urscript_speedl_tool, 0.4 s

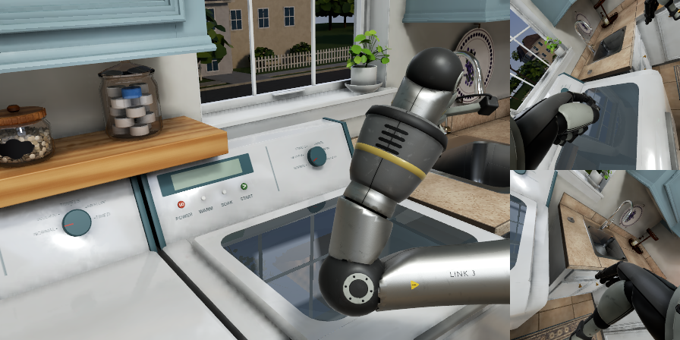R 638 330 850, 0 100 0, 20 0 98, 81, tips 13 -10 103, 18 89 104, 3 90 105, -11 90 102, -24 88 86. L 275 275 729, 0 100 0, -20 0 -98, 0, tips 27 -68 78, 24 -94 101, 4 -33 58, -8 -32 51, -18 -31 48. Camera 1499, -2 34 94, 100 5 0

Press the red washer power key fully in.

speedl(in_tool([0.000, 0.000, 0.000, 0.00, 0.00, 0.00]), a=5) # right
rq_move(0) # right
set_thumb([0.000, 0.000, 0.000]) # right
set_index([0.000, 0.000, 0.000]) # right
set_middle([0.000, 0.000, 0.000]) # right
set_ring([0.000, 0.000, 0.000]) # right
set_little([0.000, 0.000, 0.000]) # right
speedl(in_tool([-0.072, -0.015, 0.021, 0.08, -0.06, -0.13]), a=5) # left
rq_move(255) # left
set_thumb([0.004, 0.003, 0.000]) # left
set_index([0.000, 0.000, 0.000]) # left
set_middle([0.000, -0.003, -0.011]) # left
set_ring([0.000, -0.001, -0.002]) # left
set_little([-0.001, 0.000, -0.003]) # left
